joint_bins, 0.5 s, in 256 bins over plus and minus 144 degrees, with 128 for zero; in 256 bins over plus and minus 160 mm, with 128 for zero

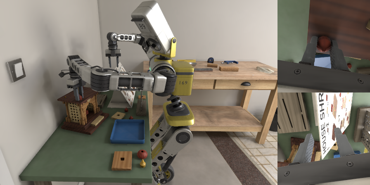R joints 143 62 -123 111 -64 96 127, 370 -294 308, 0 0 -100, -99 -12 0, 42. L joints 97 21 -89 74 -84 96 -147, 518 91 220, 0 0 -100, -35 -94 0, 26. Torso joints 368. Base. Camera 167 999 633, 1 -92 -39, -100 -1 0

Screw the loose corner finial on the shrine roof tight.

128 128 128 128 128 128 128 98 130 128 125 128 130 127 172 94 125 128 128 128
